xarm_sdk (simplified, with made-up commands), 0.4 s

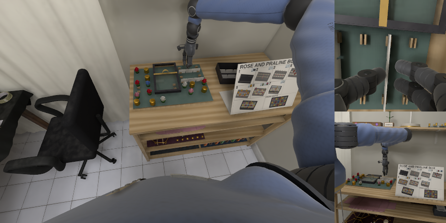R 927 -239 87, 8 0 -100, 100 3 8, 12, tips 0 -18 177, 15 17 178, -15 17 178. Base. Head -6 57. Camera 128 -13 716, 54 -5 -84, -10 -99 0
arm.set_servo_cartesian([926.7, -238.8, 87.4, 175.3, 0.1, 91.9])
arm.set_gripper_position(68)
arm.move_thumb(0.0, -18.0, 176.8)
arm.move_index(15.2, 16.5, 178.0)
arm.move_middle(-15.2, 17.0, 178.4)
base.move(0.0, 0.0, 0.0)
head.move(-5.9, 56.6)

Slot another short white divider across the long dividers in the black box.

arm.set_servo_cartesian([927.3, -260.9, 54.1, 175.3, 0.1, 91.9])
arm.set_gripper_position(67)
arm.move_thumb(0.0, -17.9, 176.9)
arm.move_index(15.2, 16.3, 177.9)
arm.move_middle(-15.2, 16.9, 178.5)
head.move(-5.8, 56.6)
